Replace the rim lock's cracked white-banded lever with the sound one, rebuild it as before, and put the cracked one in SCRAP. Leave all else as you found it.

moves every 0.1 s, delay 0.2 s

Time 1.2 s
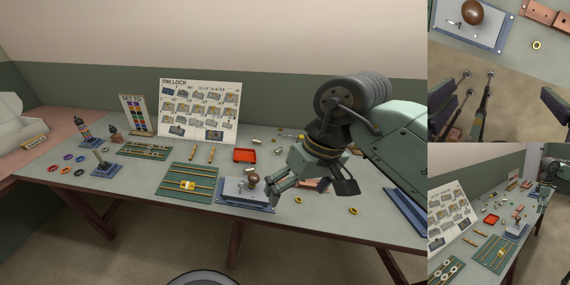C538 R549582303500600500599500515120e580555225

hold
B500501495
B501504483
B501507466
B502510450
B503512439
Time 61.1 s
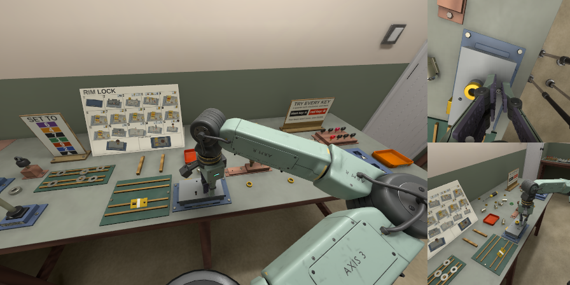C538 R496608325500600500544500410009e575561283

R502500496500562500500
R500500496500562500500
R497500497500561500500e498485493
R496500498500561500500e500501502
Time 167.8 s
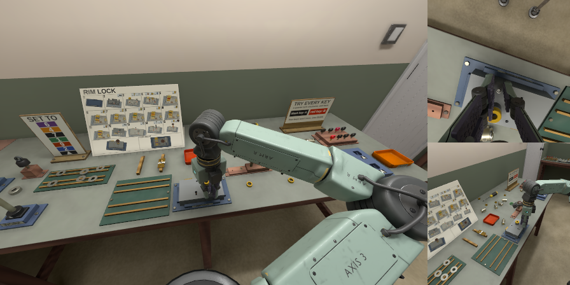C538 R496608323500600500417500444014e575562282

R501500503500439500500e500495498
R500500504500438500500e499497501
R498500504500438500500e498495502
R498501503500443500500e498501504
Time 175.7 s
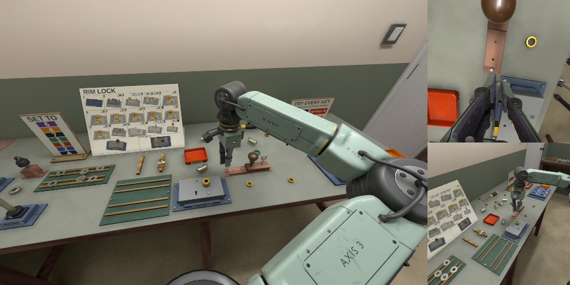C538 R509599348501600500533500405008e572553284

R452501477499485501500
R457502479499486500500
R471506486500491500500
R487510494500496501500
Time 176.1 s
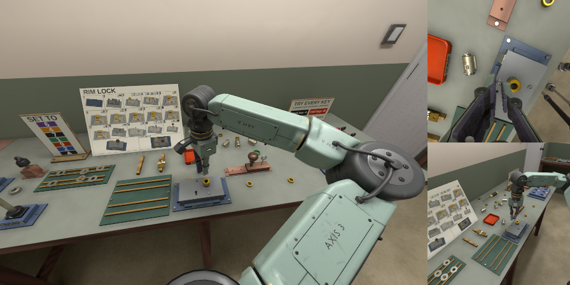C538 R486600338501600500555500417008e564551295

R496509498
hold
hold
hold
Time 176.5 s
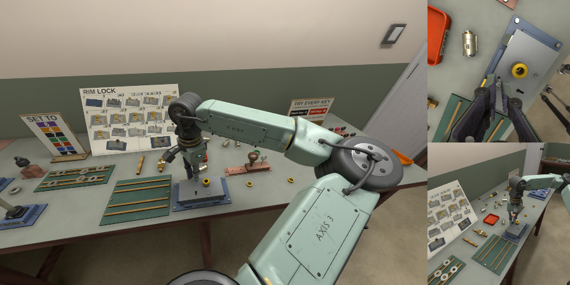C538 R482603336500600500558500419008e563552297

R500501501
R500503501
R500504500
R500505500
R500505500
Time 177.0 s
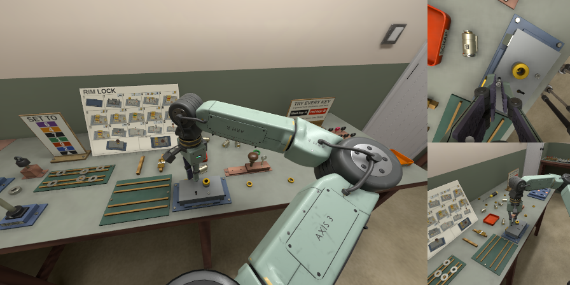C538 R482603336500600500558500419008e563553297

R499505500
R499504500
R500504500
R500505500
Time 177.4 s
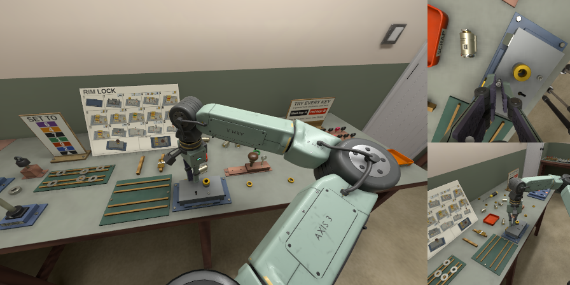C538 R482606336500600500558500419008e564554298

R500505500
R500504500
hold
R500500500
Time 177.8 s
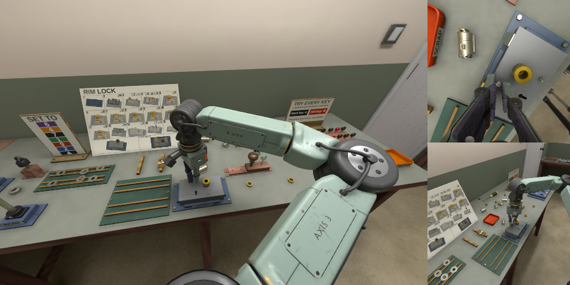C538 R482607336500600500558500419008e564555298

hold
hold
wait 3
R500500502500522500500
R499500503500545500500
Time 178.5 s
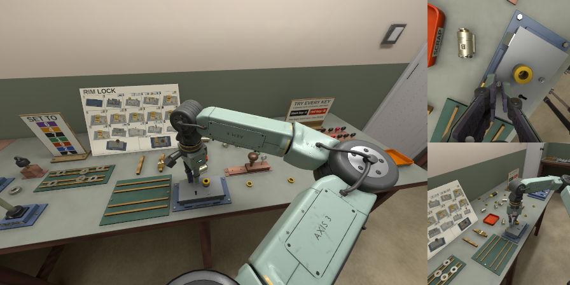C538 R482607336500600500558500419008e564555298

R499500503500556500500
R500500503500557500500e498493499
R501500503500556500500e499500501
R501500503500555500500e500504502
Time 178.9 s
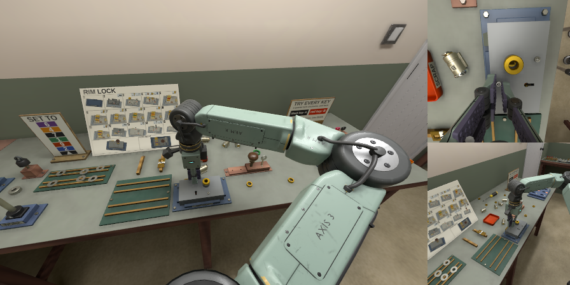C538 R482608337500600500501500400008e563549296

R502500503500556500500
R502500502500555500500e500501500
R503500502500557500500e501500499
R503500501500556500500e502506501
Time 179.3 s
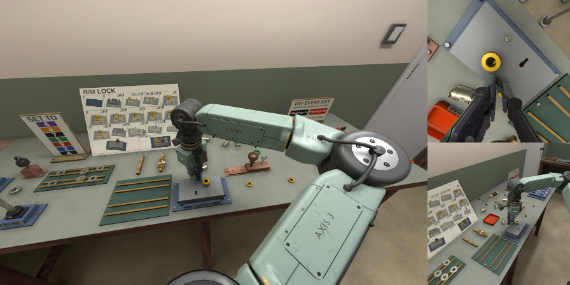C538 R483607338500600500429500430008e562549296

R503500501500556500500e500498498
R503500500500556500500e500499498
R503500499500556500500e501498497
R502500499500547500506e502501498
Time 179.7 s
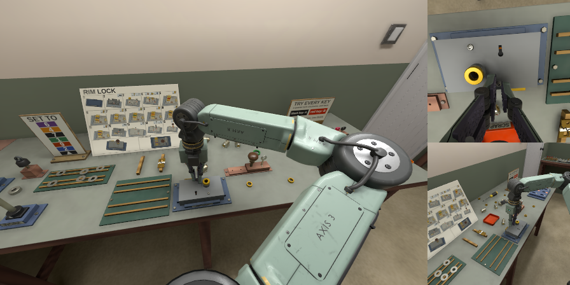C538 R484608339500600500400500504008e563549296

R500500500500508500500e501510504
R498500501500466500500
R497501502500444500500
R496500502500439499500
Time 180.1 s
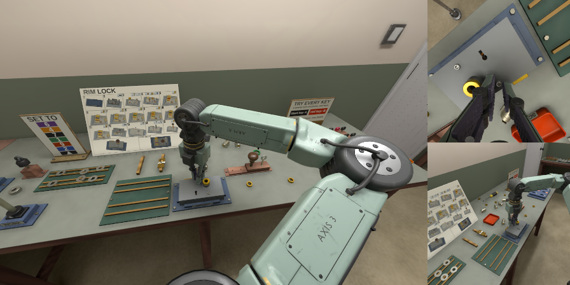C538 R484607339500600500404500529014e564553297

R496500500500437499500
R497500497500439500500e499513506
R498501496500440500500e500506502
R498500497500439500500e500502501
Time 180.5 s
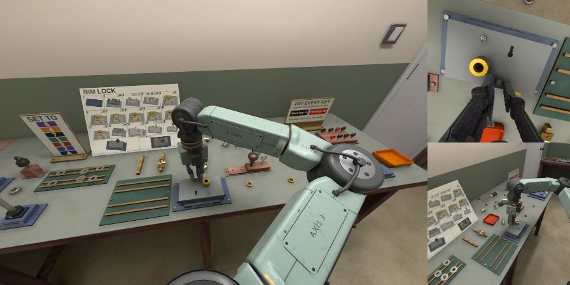C538 R483607339500600500412500453014e563559300

R498500497500438500500e500497499
R499500497500438500500
R500500496500440500500e501498498
R500500496500438500500e501501499
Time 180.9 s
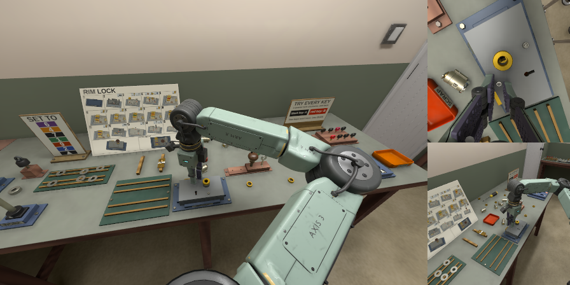C538 R482608337500600500491500400014e563561301

R502499497500439500500e502495496
R502500498500437500500
R503500498500438500500e502500497
R503501499500438500500e501501498
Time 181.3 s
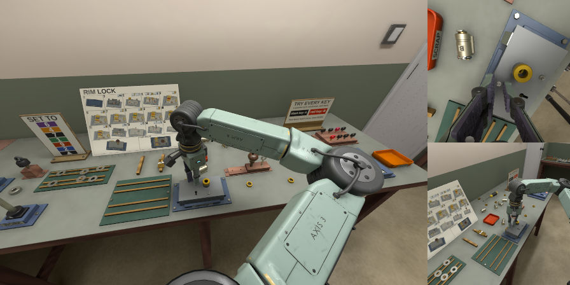C538 R483608336500600500563500423014e564561300

R503500500500439499500e502494496
R503500501500438500500e501499498
R503500501500439500500e502502498
R503500500500447500493e502499497
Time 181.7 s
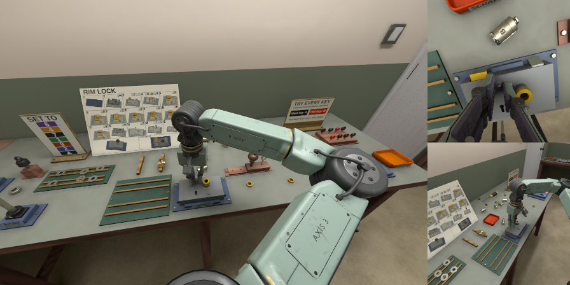C538 R484608336500600500600500501014e565561299

R501500499500487500500
R499500499500533500500
R497500499500557500500e497475493
R497500500500561500500
